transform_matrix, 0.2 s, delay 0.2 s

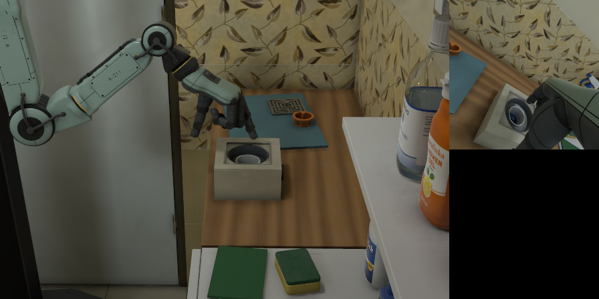R 487 217 126, 8 -2 -100, 97 23 8, 84, tips 19 -15 147, 20 124 149, 8 53 98, -14 47 77. Camera 1079 -980 809, -39 79 -48, 90 44 -1
matrix: -0.225 0.971 0.085 0.487 0.974 0.227 -0.016 0.217 -0.034 0.079 -0.996 0.126; gripper: 0.084; thumb: 0.019 -0.015 0.147; index: 0.020 0.124 0.149; middle: 0.008 0.053 0.098; ring: -0.014 0.047 0.077

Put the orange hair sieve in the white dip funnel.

matrix: -0.225 0.971 0.085 0.487 0.974 0.227 -0.016 0.221 -0.034 0.079 -0.996 0.126; gripper: 0.076; thumb: 0.019 -0.008 0.148; index: 0.019 0.120 0.150; middle: 0.008 0.052 0.089; ring: -0.014 0.048 0.080
